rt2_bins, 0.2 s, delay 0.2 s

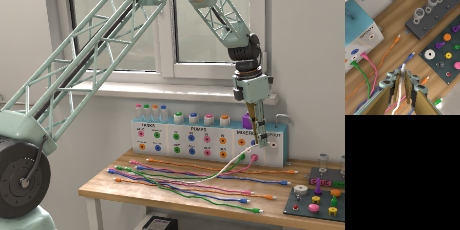R 965 -288 176, 10 -14 -98, -79 -62 1, 13. Camera -576 -621 761, 88 38 -29, 38 -92 -6

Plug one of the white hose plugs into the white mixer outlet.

0 141 139 126 128 127 156 255
